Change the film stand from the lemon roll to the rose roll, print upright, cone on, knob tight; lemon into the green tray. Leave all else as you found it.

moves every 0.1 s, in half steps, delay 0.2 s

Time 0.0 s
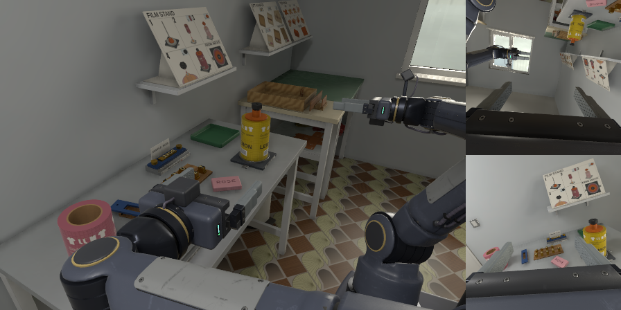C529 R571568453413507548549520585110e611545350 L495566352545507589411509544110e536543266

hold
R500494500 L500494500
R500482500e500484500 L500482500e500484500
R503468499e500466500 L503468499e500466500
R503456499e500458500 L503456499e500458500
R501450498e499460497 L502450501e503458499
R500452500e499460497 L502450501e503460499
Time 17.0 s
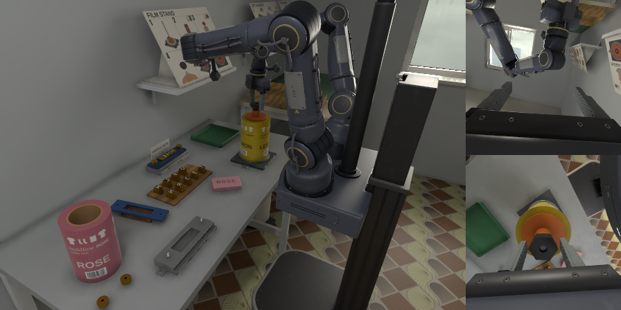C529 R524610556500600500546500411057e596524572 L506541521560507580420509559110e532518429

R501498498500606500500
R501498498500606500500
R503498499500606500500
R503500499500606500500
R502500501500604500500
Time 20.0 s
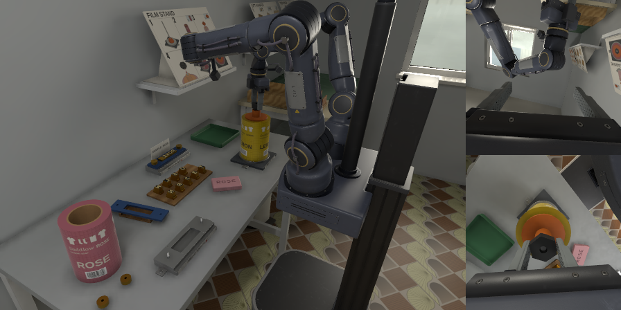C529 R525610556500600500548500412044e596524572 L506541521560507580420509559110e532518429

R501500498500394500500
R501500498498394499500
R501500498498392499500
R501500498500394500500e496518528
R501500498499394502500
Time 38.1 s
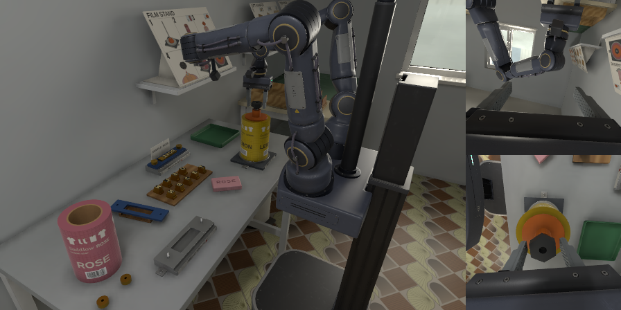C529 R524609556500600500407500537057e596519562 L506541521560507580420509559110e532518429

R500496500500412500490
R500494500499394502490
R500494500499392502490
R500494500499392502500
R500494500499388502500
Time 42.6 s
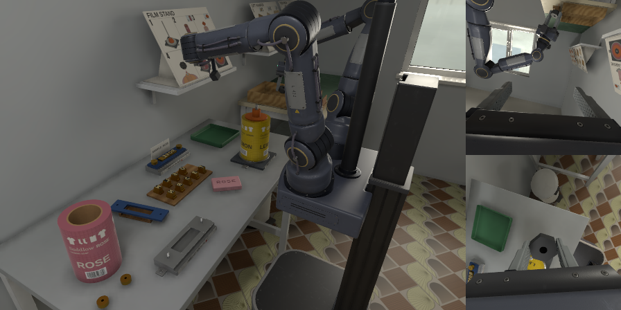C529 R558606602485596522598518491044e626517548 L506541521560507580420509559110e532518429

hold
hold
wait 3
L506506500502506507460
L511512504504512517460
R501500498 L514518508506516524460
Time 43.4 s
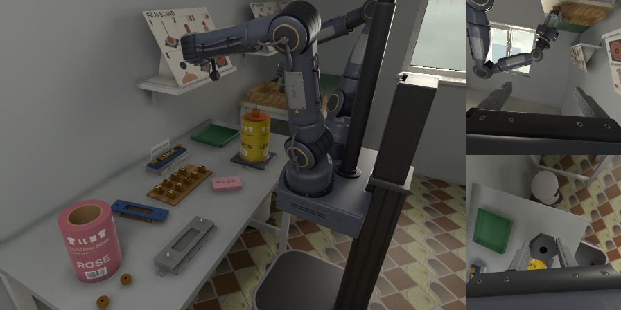C529 R559606602484596523598519491044e626517548 L506541521560507580420508560110e532518429

L516524508506520528500
L517526511506522528469
L517526511506522528500
L518526509506520528500
L516524508506520530500
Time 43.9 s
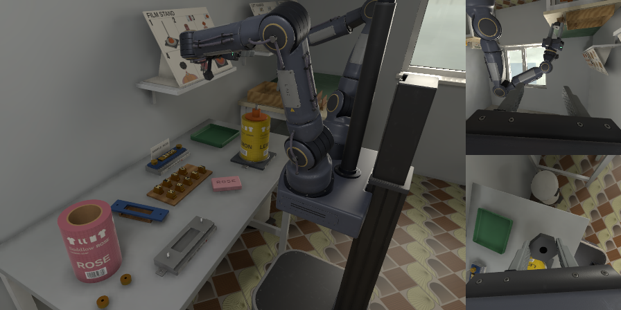C529 R558606602484596523598519491044e626517548 L510547524570519569433487573063e527519434

L516524508506522530500
L515526510508522531500
L514528509508522529500
L514526509506520528500
L514526509506520530500
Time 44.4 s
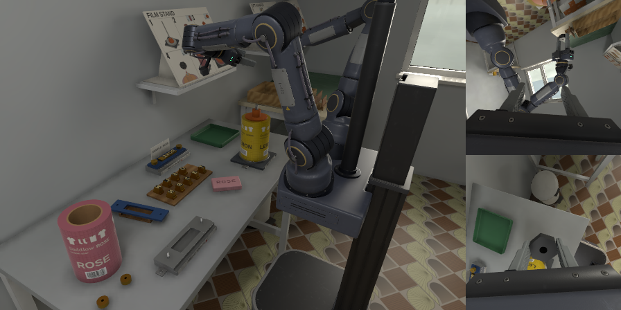C529 R558606602484596523598519491044e626517548 L513554527575534557453468582063e524519440

L514526509508522531500
L514526509506522528500
L512526509506520528500
L512526509508520531500
L511526511508520531500
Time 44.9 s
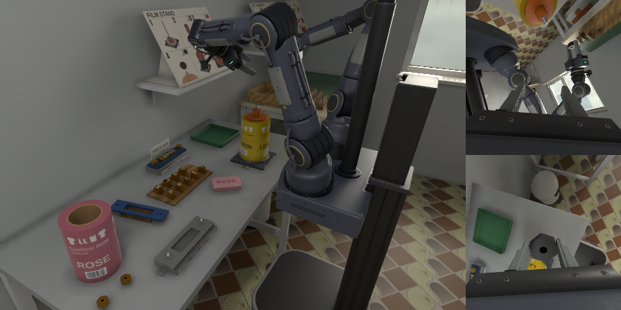C529 R558606602484596523598519491044e626517548 L517563531573554543485452586063e522520445

L511526511506522528500
L511524511506522528500
L511524511506520530500
L511526511508520531500
L509526510508522529500
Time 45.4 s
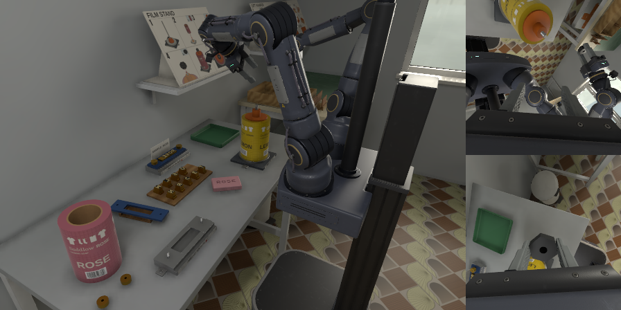C529 R558606602484596522598519491044e626517548 L519570534563570533517447583063e523519448

L509524510506522528500
L508524512506520530500
L508524512506520530500
L509524510508522529500
L508524512508522529500
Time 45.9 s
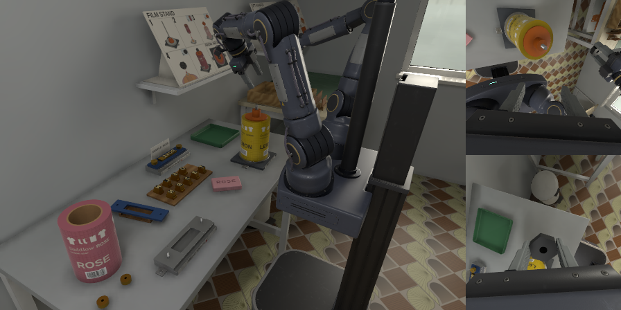C529 R559606602484596522598519491044e626517548 L521577538547584526547451573063e525519451

L508524512508520531500
L508524512508520531500
L508522512506522528500
L508522514506522530500
L508522514508520531500
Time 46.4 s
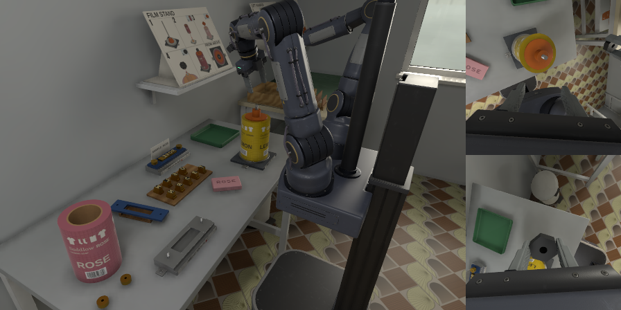C529 R559606602484596522598519491044e626517548 L523584541529593524571462560063e527518452

L508522512508520529500
L508522512508522529500
L508520514506522528500
L506518513506520528500
L507518511507518526500
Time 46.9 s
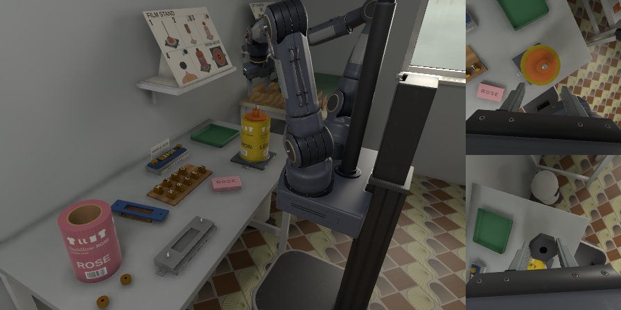C529 R559606602484596522598519491044e626517548 L525591546506596527591484539063e530517454

L505512508506512519500
L505508504504508512500
hold
L501500498499502502500
L501498498
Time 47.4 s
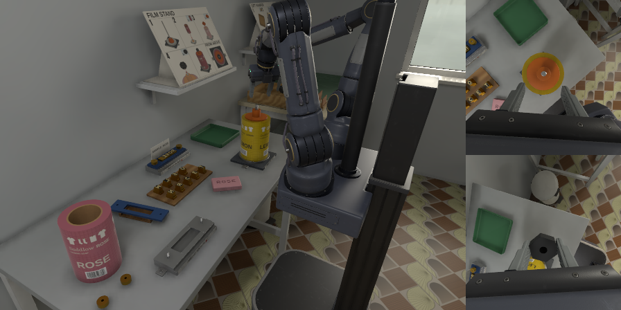C529 R559606602484596522598519491044e626517548 L526595549492595531596500526063e533516456

hold
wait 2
L501498496
L500498494
hold
hold
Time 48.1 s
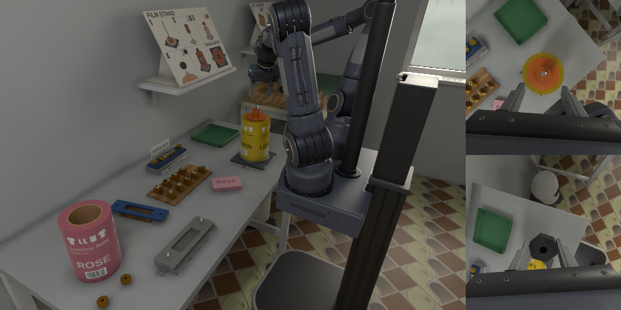C529 R559606602484596522598519491044e626517548 L526595549492595531597500526063e533516456

hold
L502522507502498501497
L501546515
L499560521
L497562520
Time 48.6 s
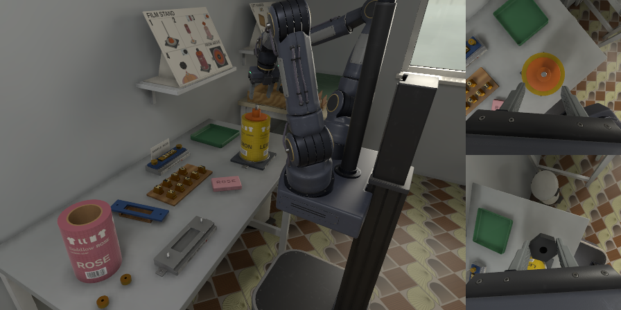C529 R559606602484596522598519491044e626517548 L526598550491595531596500527063e533517457

L496556518
L496550516
L498542512
L499532508
L500516504
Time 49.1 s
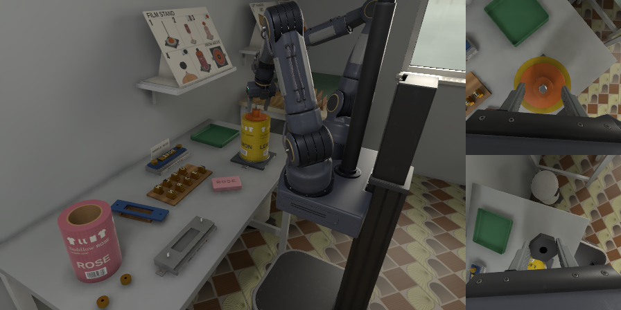C529 R559606602484596522598519491044e626517548 L525614556491595531596500527060e531519468

hold
hold
L501498496500500500460
L501500496500500500460
L501500498500500500460
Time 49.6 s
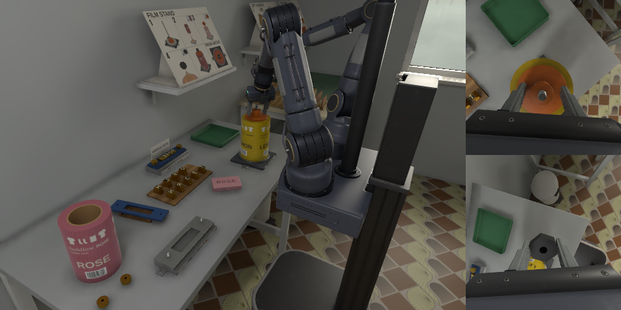C529 R559606602484596522598519491044e626517548 L525617557491595531596500527053e531520472

L503500499501500498464
hold
hold
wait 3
L503478499
L503454497
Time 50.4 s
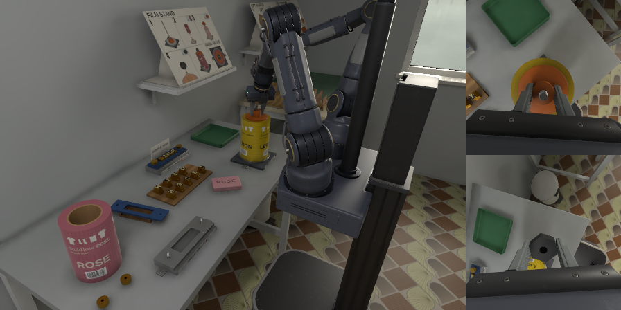C529 R559606602484596522598519491044e626517548 L524617557491595531596500527035e531520472

L503428497
L503416497
L503418499
L499428497
L481444495
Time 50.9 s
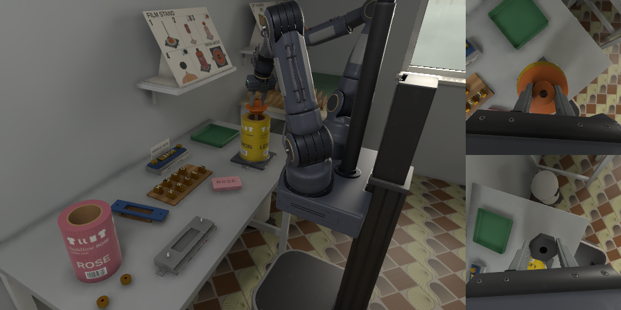C529 R558606602484596522598519491044e626517548 L524606557491595531596500527035e531519466

L459462491
L438482489
L424498486
L410512483501494503500
L404524483501488503500
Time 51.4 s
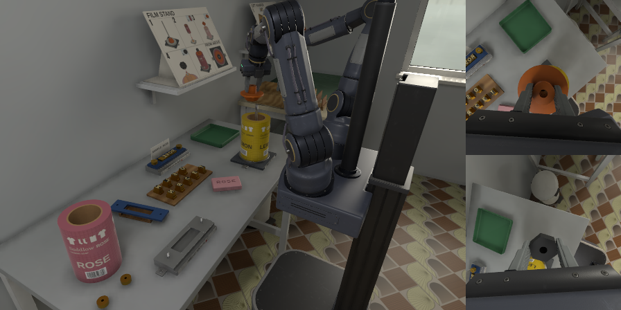C529 R559606602484596522598519491044e626517548 L516591555492595531596499527035e530518461

L406540482500482500500
L412556484500476500500
L422570486499472502500
L435578486499472502500e486514537
L445588488502472501500
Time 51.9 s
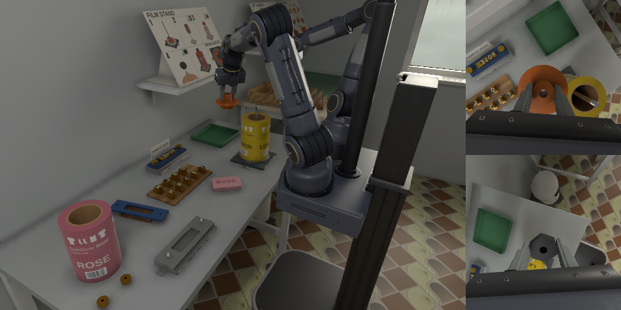C529 R559606602484596522598519491044e626517548 L493599552488595530593500537035e522521463

L457594490502476501500
L467598492500482500500
L479600494500488500500
L489604496
L497604497
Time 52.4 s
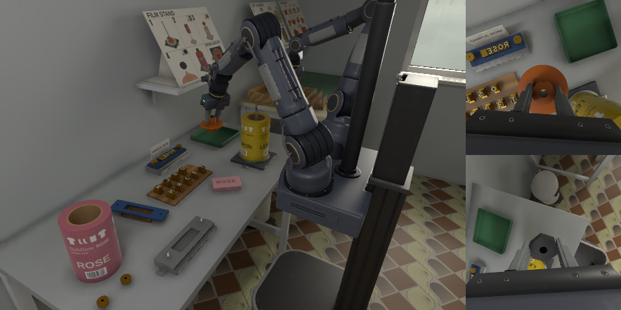C529 R559606602484596522598519491044e626516548 L476626549481595526581500559035e517527474

L501592498500498500500
L503584499
L503560499
L501544496
L501534496
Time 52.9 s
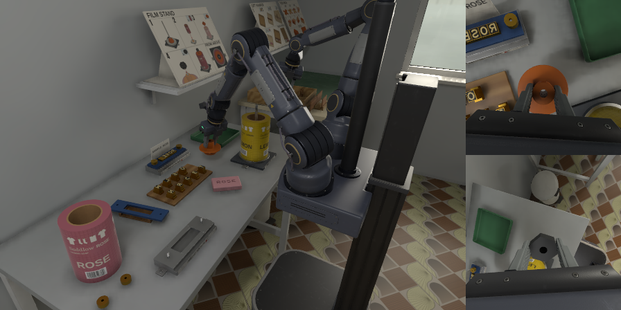C529 R558606602484596522598519491044e626516547 L475653549480595525578500562035e511538488

L501528498
L501514498
L501502498
hold
hold
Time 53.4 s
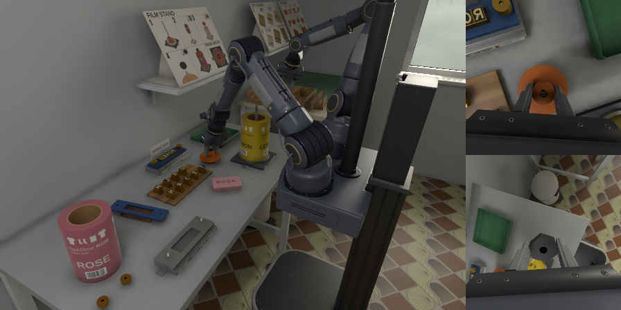C529 R559606602484596522598519491044e626516547 L475662549480595525578500562035e509543493

L501500498500500500525
hold
hold
hold
hold
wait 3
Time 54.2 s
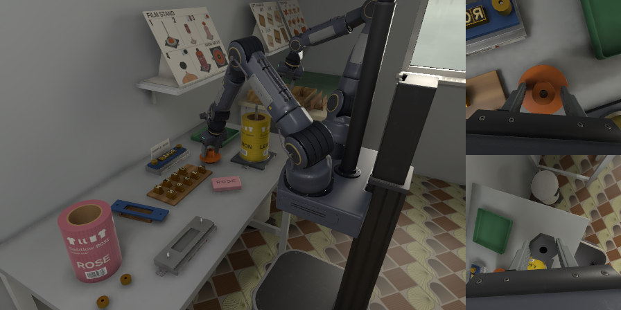C529 R559606602484596522598519491044e626516548 L475662549480595525578500562060e509544493

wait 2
L508474490
L513446483
L516430480
L519422477
L526418478502502501500
L533416480502502501483
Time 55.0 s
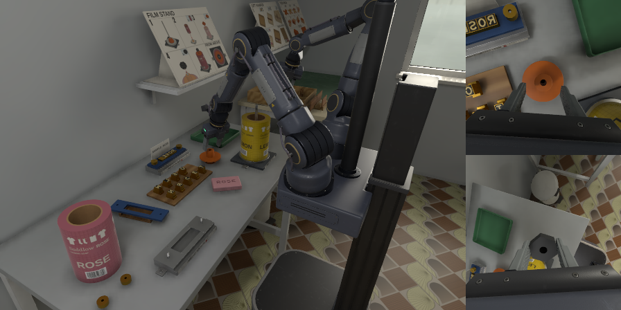C529 R559606602484596522598519491044e626516548 L477651545480595525578500562060e512536487

L543412482502504501500
L551412485504504501500
L556414487506506502500
L562416489507508503500
L569424492509510505500
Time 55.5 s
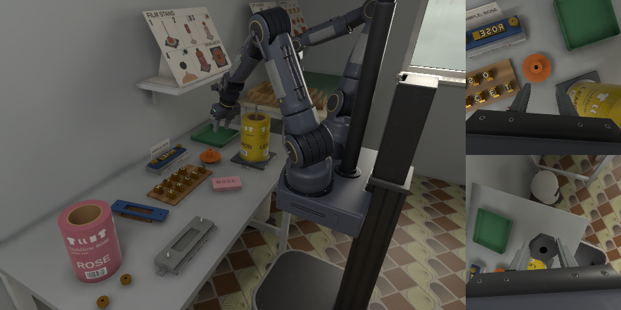C529 R559606602484596522598519491044e626516548 L489627541479593529580500559043e523523471

L579434496511512506500
L587446501513516505500
L597456509517520506500
L599474514518522509500
L602488517520522510500
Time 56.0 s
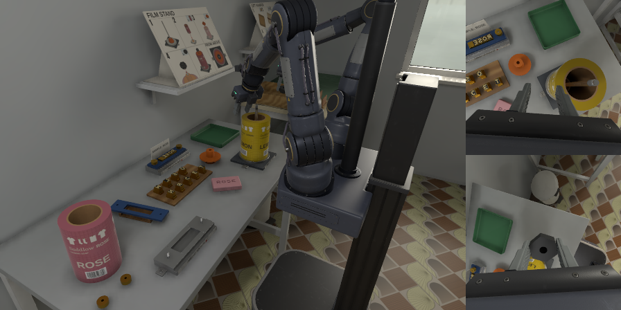C529 R559606602484596522598519491044e626516548 L510608541479589541587498549043e535515452

L597500520521522508500
L587508520519522507500
L569510515515518506500
L546508509511512504500
L524506505
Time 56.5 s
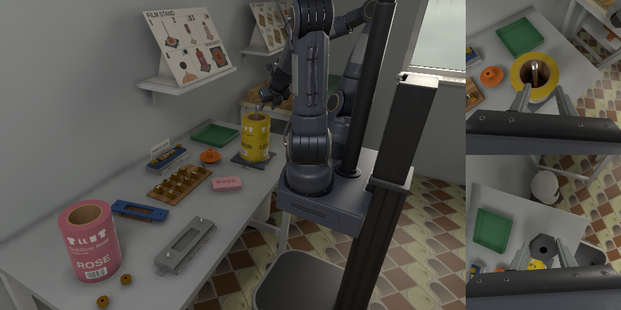C529 R559606602484596522598519491044e626517548 L535607546482578560595499530043e544514449

hold
hold
hold
hold
hold
hold
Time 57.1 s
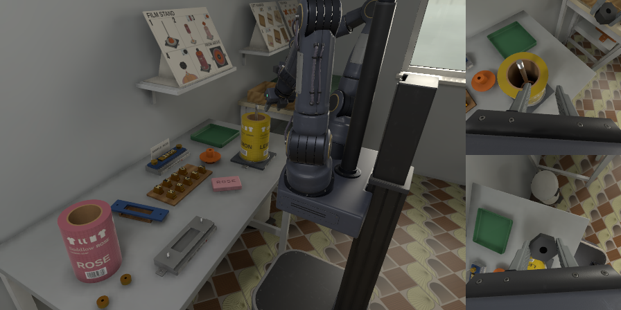C529 R559606602484596522598519491044e626516548 L539608548483575563596500526043e549513451

L498498499
hold
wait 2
L497518514
L493538529
L490548537499500502500
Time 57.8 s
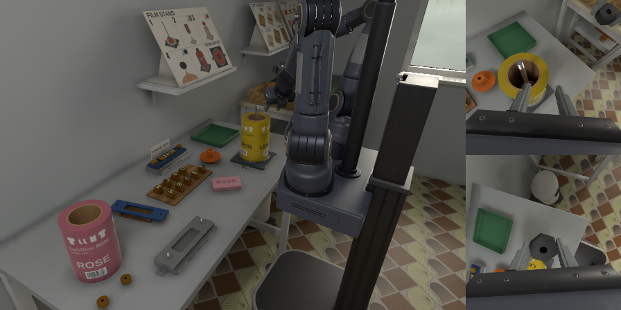C529 R559606602484596522598519491044e626516548 L539609548483575564596499526043e549513451

R501498498 L491546535
L492542533502502501500
L492538531
L492534527
L494526521
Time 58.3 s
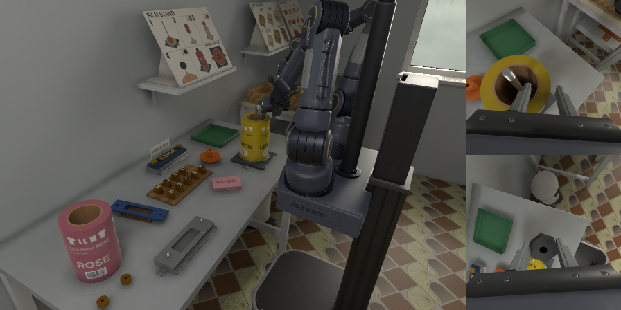C529 R559606602484596522598519491044e626516548 L536622559483575563597500526043e561517471

L496514511
hold
hold
L501498496500500500460
L501498496500500500460
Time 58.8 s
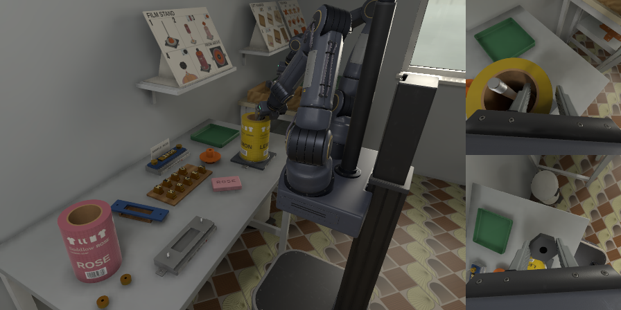C529 R559606602484596522598519491044e626516548 L535627563483575564597500526043e566521481

L501498498500500500460
hold
L501500498500500500465
hold
hold
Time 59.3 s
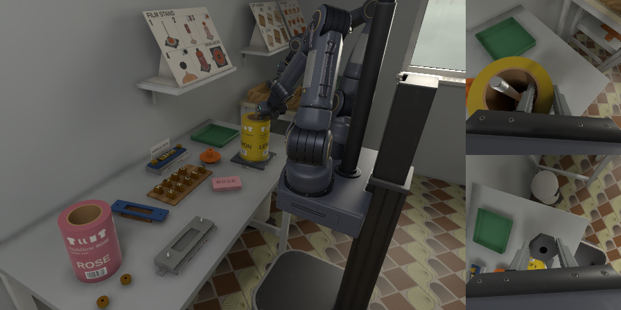C529 R559606602484596522598519491044e626516548 L535626562482576563596501526030e566521481

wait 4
L504478501
L504454501
L502420501
L500398500
L499380497
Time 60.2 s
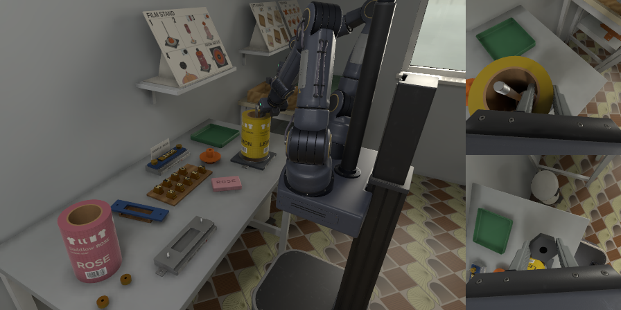C529 R558606602484596522598519491044e626517548 L535621563483577562597500526029e559519477

L503374499
L501374496503500503500
L503380499
L502380501
L500380500
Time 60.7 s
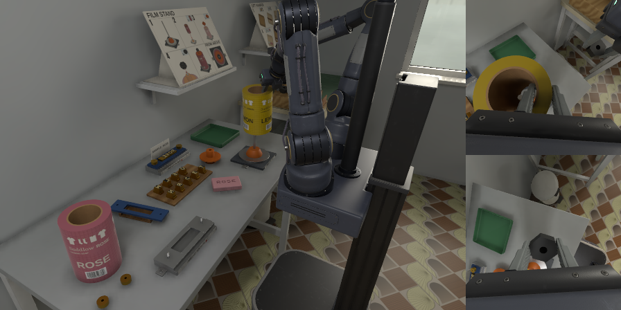C529 R559606602484596522598519491044e626516548 L535592562483577562596499526028e538515456

L500382500
L502398501
L502416501
L503438499
L501468498
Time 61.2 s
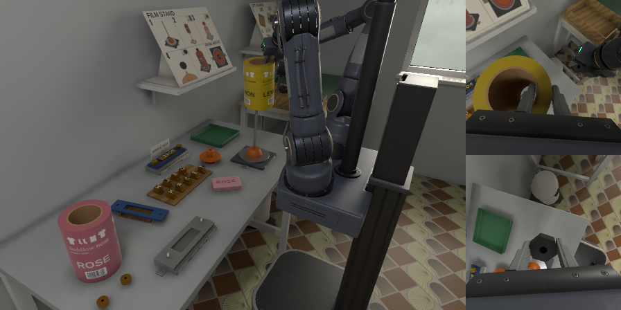C529 R558606602484596522598519491044e626516548 L536564562484577562596499526028e537515448

hold
hold
hold
L483490517
L464490540
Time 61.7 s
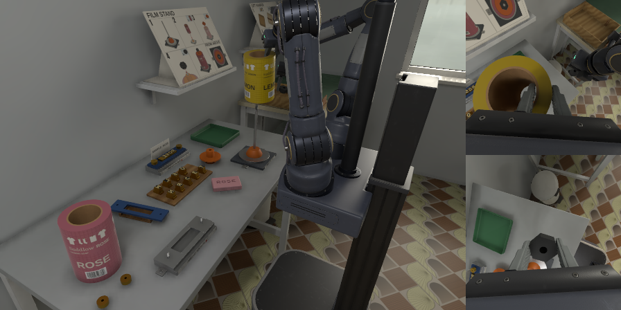C529 R558606602484596522598519491044e626516548 L536560563484576563597499526028e537515447

L445494560
L439498571
L443514571500498504500
L452534565498496506500
L468558550495494507500
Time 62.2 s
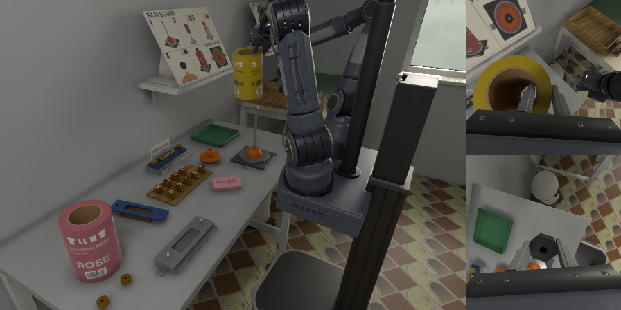C529 R558606602484596523598519491044e626516548 L523561578484576563597499526028e534516460

L482574536495492507500
L491588529493490506500
L492590527493490506500
L494594528493490508500
L492590527493492508500
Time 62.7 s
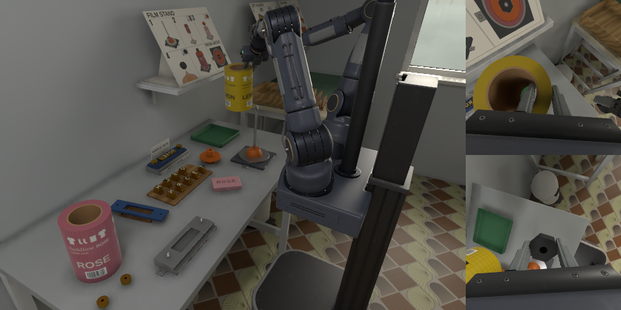C529 R559606602484596522598519491044e626516547 L515582591478578558594503533028e532522478

L482582530493492506500
L466568534493492506500
L448546536
L437526536498498506500
L444506528
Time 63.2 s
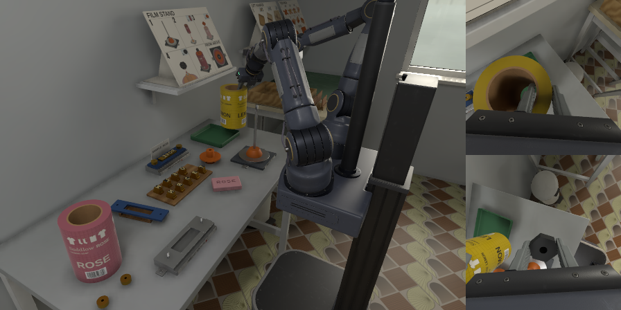C529 R559606602484596522598519491044e626516547 L509607601471581551592508539028e533532495

L461496517
L483488506
hold
hold
hold
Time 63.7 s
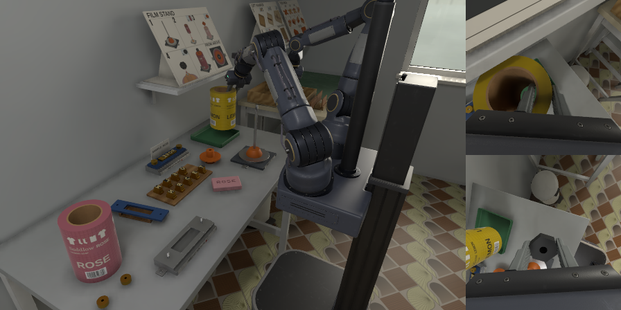C529 R558606602484596522598519491044e626516547 L498610608471581551591508540028e527540503

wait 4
L501490496
hold
hold
hold
L493510506
L485530518
L479544526498498506500
L479542526
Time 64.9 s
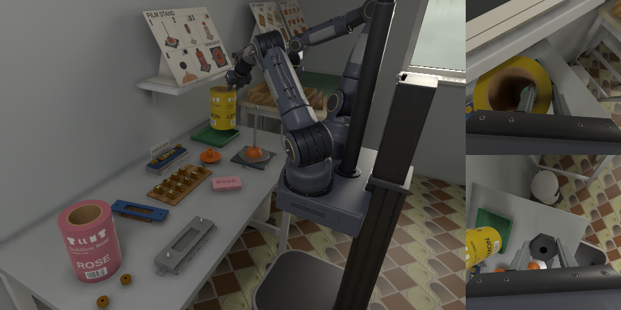C529 R559606602484596522598519491044e626516547 L497611609471581551591508540028e527542504

L483538521
L486534514
L493526506
L497522501499500504500
L499518497497500503500
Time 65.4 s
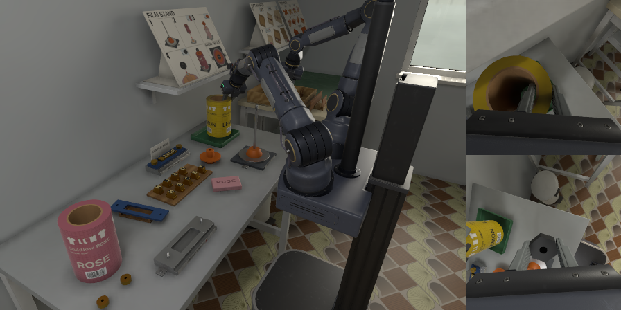C529 R558606602484596522598519491044e626516547 L492624616470581550591509540028e525553512

L497516497
L500508496
hold
hold
L501492496500500500500
